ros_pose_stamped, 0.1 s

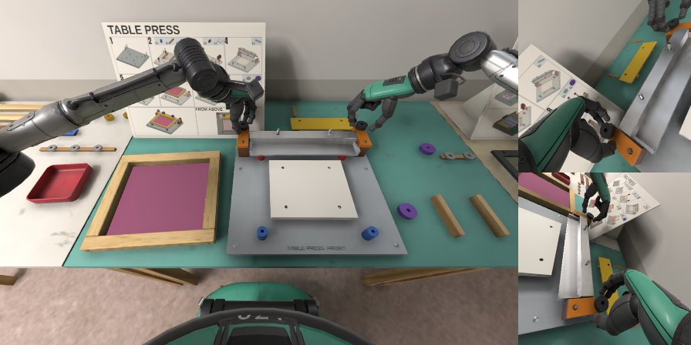R 554 -287 90, -1 -1 -100, 53 85 -1, 35, tips 15 22 125, 23 72 126, 6 72 125, -10 40 64, -22 40 58. L 553 45 89, -1 0 -100, -89 45 1, 35, tips 15 -22 125, 24 -72 125, 6 -72 125, -10 -40 65, -21 -39 59. Base. Head 0 46. Camera 143 0 441, 57 0 -82, 0 -100 0
right_pose: {position: {x: 0.5543, y: -0.2868, z: 0.0903}, orientation: {x: -0.278, y: -0.961, z: 0.005, w: 0.006}}
right_gripper: {position: 0.0352}
right_thumb: {thumb_x: 0.0149, thumb_y: 0.0216, thumb_z: 0.1245}
right_index: {index_x: 0.0233, index_y: 0.0716, index_z: 0.1256}
right_middle: {middle_x: 0.0065, middle_y: 0.0719, middle_z: 0.1254}
right_ring: {ring_x: -0.0099, ring_y: 0.0399, ring_z: 0.0641}
right_little: {little_x: -0.0218, little_y: 0.0397, little_z: 0.0578}
left_pose: {position: {x: 0.5531, y: 0.0448, z: 0.0886}, orientation: {x: 0.524, y: -0.852, z: -0.004, w: 0.006}}
left_gripper: {position: 0.0352}
left_thumb: {thumb_x: 0.0154, thumb_y: -0.0218, thumb_z: 0.1246}
left_index: {index_x: 0.0241, index_y: -0.0720, index_z: 0.1254}
left_middle: {middle_x: 0.0063, middle_y: -0.0719, middle_z: 0.1251}
left_ring: {ring_x: -0.0099, ring_y: -0.0405, ring_z: 0.0648}
left_little: {little_x: -0.0213, little_y: -0.0390, little_z: 0.0587}
base: {forward: 0.0000, left: 0.0000, turn_left: 0.000}
head: {pan: 0.001, tilt: 0.808}

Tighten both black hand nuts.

right_pose: {position: {x: 0.5560, y: -0.2865, z: 0.0904}, orientation: {x: -0.031, y: -1.000, z: 0.002, w: 0.005}}
right_thumb: {thumb_x: 0.0151, thumb_y: 0.0217, thumb_z: 0.1246}
right_middle: {middle_x: 0.0065, middle_y: 0.0717, middle_z: 0.1254}
right_ring: {ring_x: -0.0099, ring_y: 0.0399, ring_z: 0.0659}
right_little: {little_x: -0.0218, little_y: 0.0397, little_z: 0.0593}
left_pose: {position: {x: 0.5539, y: 0.0444, z: 0.0885}, orientation: {x: 0.715, y: -0.699, z: -0.003, w: 0.002}}
left_gripper: {position: 0.0351}
left_thumb: {thumb_x: 0.0151, thumb_y: -0.0212, thumb_z: 0.1246}
left_index: {index_x: 0.0241, index_y: -0.0721, index_z: 0.1253}
left_ring: {ring_x: -0.0099, ring_y: -0.0407, ring_z: 0.0656}
left_little: {little_x: -0.0212, little_y: -0.0393, little_z: 0.0595}
base: {forward: 0.0000, left: 0.0001, turn_left: 0.000}
